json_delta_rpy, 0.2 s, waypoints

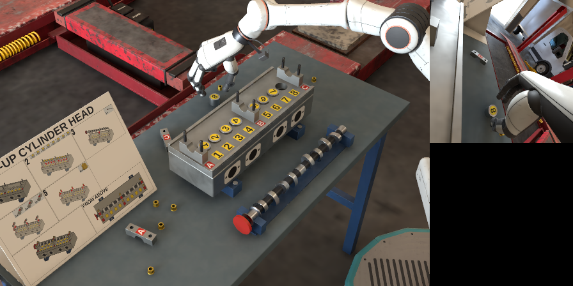R 788 -335 59, 5 -13 -99, 97 22 2, 52, tips 21 30 177, 34 103 178, 9 103 178, -14 57 94, -30 55 85. Base. Camera 691 1104 1178, 5 -73 -68, -100 -7 0

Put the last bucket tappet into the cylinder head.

{"arm": {"position": {"x": -0.3, "y": 2.1, "z": -11.2}, "rotation": {"roll": -0.5, "pitch": 0.0, "yaw": 0.0}, "grip": 0.32, "thumb": {"thumb_x": 0.0, "thumb_y": 5.0, "thumb_z": 0.0}, "index": {"index_x": 0.0, "index_y": -3.0, "index_z": 1.0}, "middle": {"middle_x": 0.0, "middle_y": -5.0, "middle_z": 0.0}, "ring": {"ring_x": -0.1, "ring_y": 0.5, "ring_z": -0.4}, "little": {"little_x": -0.4, "little_y": 0.8, "little_z": -0.9}}}
